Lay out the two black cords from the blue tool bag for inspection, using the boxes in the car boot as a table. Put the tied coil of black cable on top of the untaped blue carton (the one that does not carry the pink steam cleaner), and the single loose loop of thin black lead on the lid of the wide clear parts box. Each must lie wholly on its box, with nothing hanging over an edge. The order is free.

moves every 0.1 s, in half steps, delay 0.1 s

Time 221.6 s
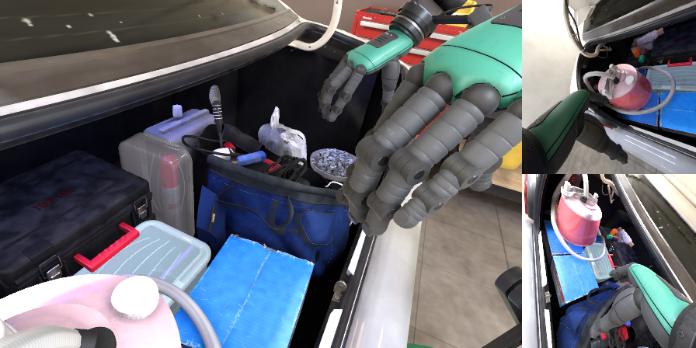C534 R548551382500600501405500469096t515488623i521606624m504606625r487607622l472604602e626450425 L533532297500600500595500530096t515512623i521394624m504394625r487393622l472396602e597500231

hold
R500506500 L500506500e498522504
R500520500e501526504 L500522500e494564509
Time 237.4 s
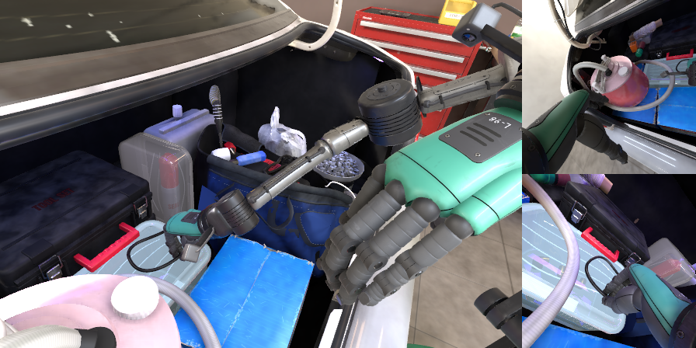C534 R469637371489599509413486547000t514540625i520555627m504551626r487548622l473549609e564552386 L533550297500600500595500531096t515512623i521394624m504394625r487393622l472396602e593544241

hold
R500504497500496500500
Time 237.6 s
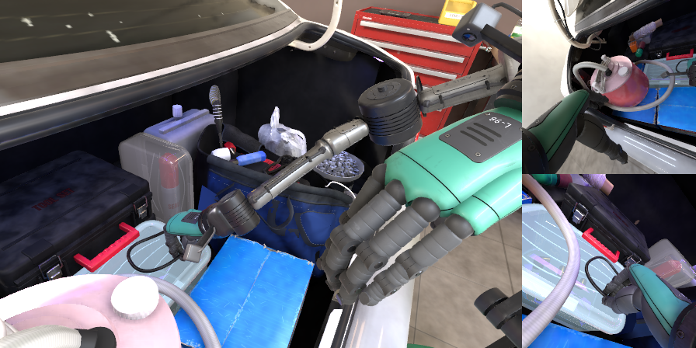C534 R469637370489599509413486547000t514540625i519555627m504551626r487548622l473549609e564552386 L533550297500600500595500531096t515512623i521394624m504394625r487393622l472396602e593544241

R500504497500494500500
R500504497500494500500
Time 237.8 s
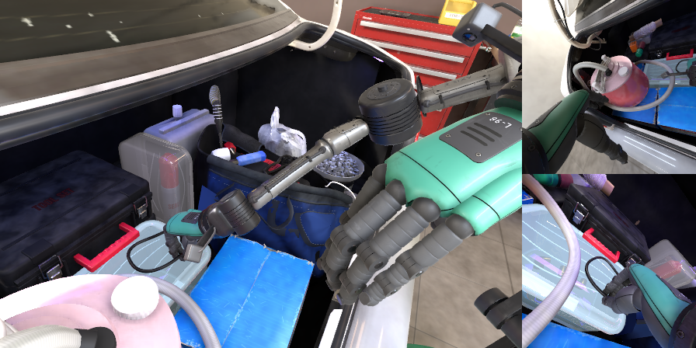C534 R469637370489599509412486545000t514540625i519555627m504551626r487548622l473549609e564552387 L533550297500600500595500531096t515512623i521394624m504394625r487393622l472396602e593544241

R500504497499496498500
R498504497499494498500
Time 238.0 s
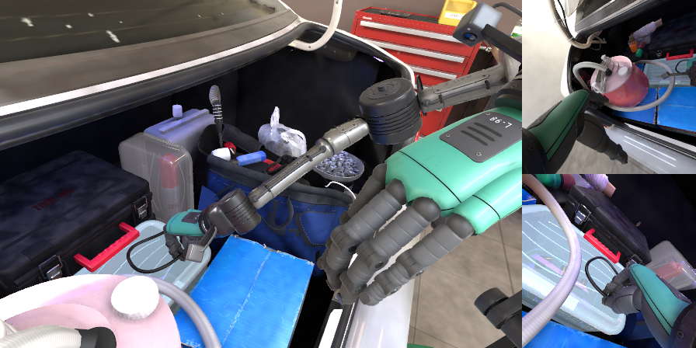C534 R469637370489599509411486544000t514540625i519555627m504551626r487548622l473549609e564552387 L533550298500600500595500531096t515512623i521394624m504394625r487393622l472396602e593544241

R498504497500494500500
R498504497500494500500
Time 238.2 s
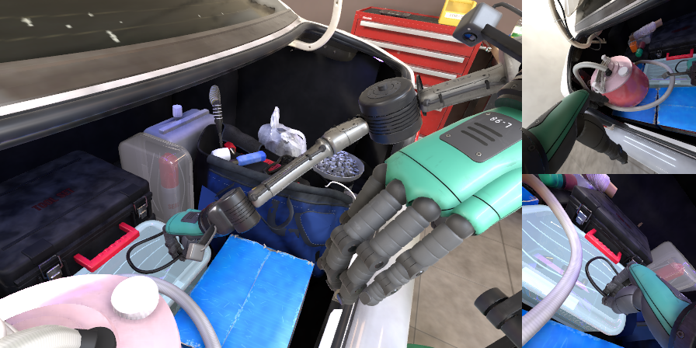C534 R469637370489599509410486542000t514540625i519555627m504551626r487548622l473549609e564552387 L533550297500600500595500531096t515512623i521394624m504394625r487393622l472396602e593544241

R498504497500496500500
R498504497500496500500
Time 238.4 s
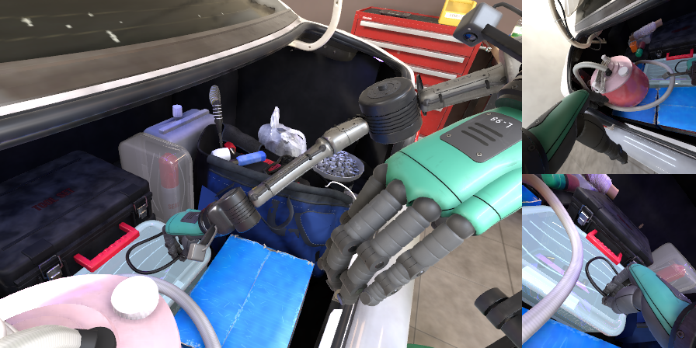C534 R469637370489599509410487541000t514540625i519555627m504551626r487548622l473549609e564552388 L533550297500600500595500531096t515512623i521394624m504394625r487393622l472396602e593544241

R498504497500494500500
R498504497500494500500
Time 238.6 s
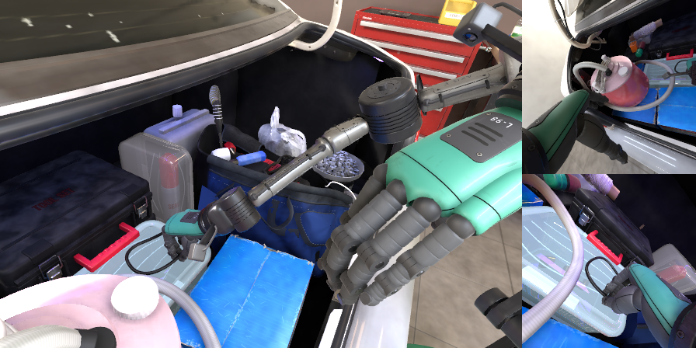C534 R468637370489599508409487539000t514540625i519555627m504551626r487548622l473549609e564552388 L533550297500600500595500531096t515512623i521394624m504394625r487393622l472396602e593544241

R498504497500494500500
R498504497
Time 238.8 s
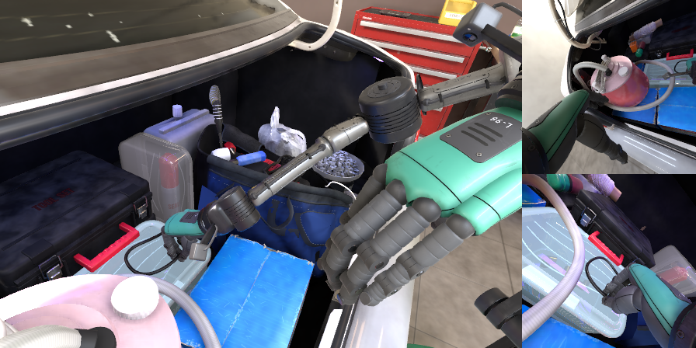C534 R468637370489599508408487537000t514540625i519555627m504551626r487548622l473549609e564552388 L533550297500600500595500531096t515512623i521394624m504394625r487393622l472396602e593544241

R498504497498496501500
hold
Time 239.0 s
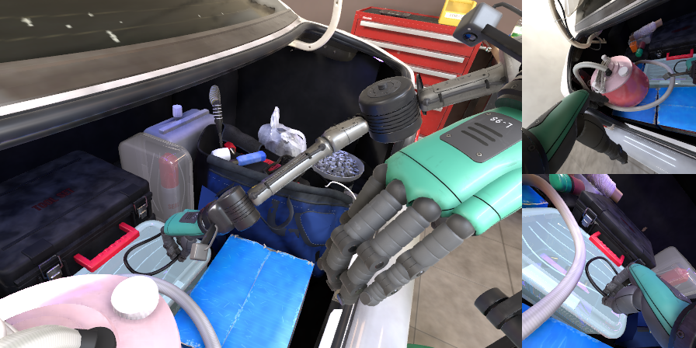C534 R468637370489599508408487536000t514540625i519555627m504551626r487548622l473549609e564552388 L533550297500600500595500531096t515512623i521394624m504394625r487393622l472396602e593544241

R499504498500498500500
hold
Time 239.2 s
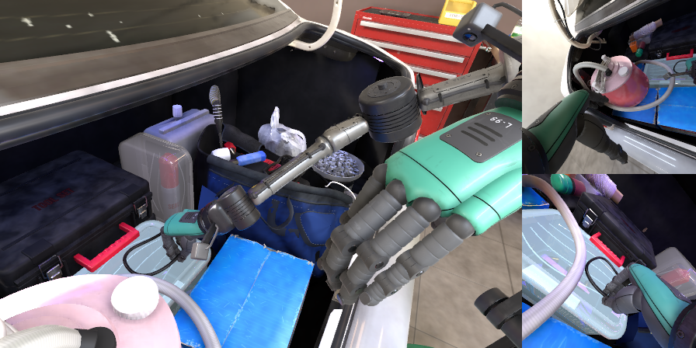C534 R468637369489599508408487536000t514540625i519555627m504551626r487548622l473549609e564552388 L533550297500600500595500531096t515512623i521394624m504394625r487393622l472396602e593544241

hold
R500502500t503522491m500493496r501499500l499501500
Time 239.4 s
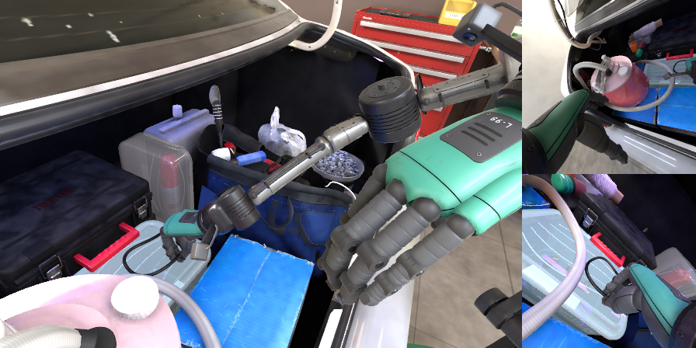C534 R468637369489599508407487536000t514540625i519555627m504551626r487548622l473549609e564552388 L533550297500600500595500531096t515512623i521394624m504394625r487393622l472396602e593544241

R500500500t502506498i502500500m499507501r499513503l495513503
R500498500t501473502i502529502m499535503r498534505l494533502
R502496499t501450499i501543500m500547501r498549501l500549494
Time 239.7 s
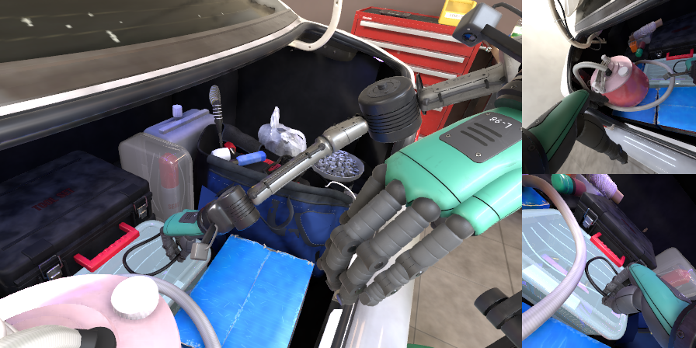C534 R468637369489599508407487536001t514540625i520556627m503555627r487555624l470556611e564552388 L533550297500600500595500531096t515512623i521394624m504394625r487393622l472396602e593544241

R502494499t501445496i500547496m501545497r500544497l504540491
R503494500t501450491i500528495m501526496r503526495l504524491
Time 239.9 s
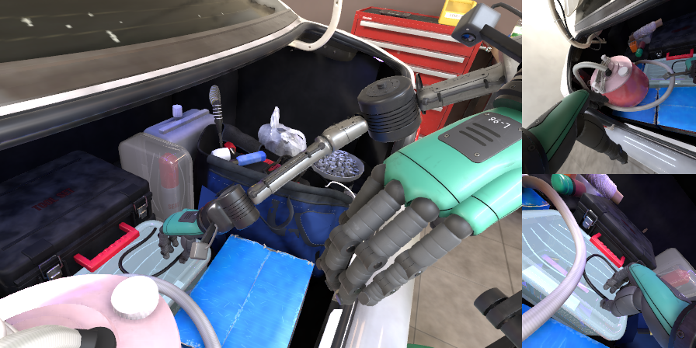C534 R467636369488599508408486536058t515515628i521587629m503589629r485587627l468588610e564551389 L533550297500600500595500531096t515512623i521394624m504394625r487393622l472396602e593544241

R501480502t501468489r502513496l502510495
R501458502t500491497
